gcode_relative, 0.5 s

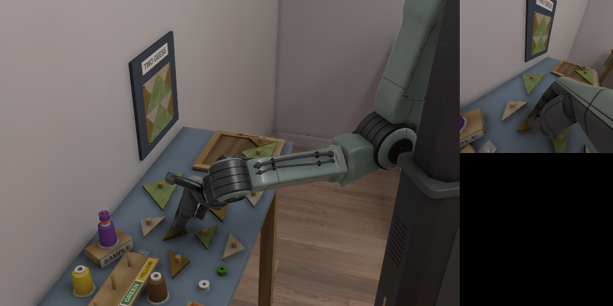R 144 509 879, 9 45 -89, 97 -24 -3, 0, tips 19 43 149, 21 71 150, 8 53 87, -13 49 78. Base. Camera -757 566 1603, 84 -16 -52, -19 -98 -1

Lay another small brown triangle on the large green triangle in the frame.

G91 G1 X-0.2 Y0.2 Z29.7
M100 (middle) 0.0 0.2 -1.6
M100 (ring) 0.0 0.1 -1.8
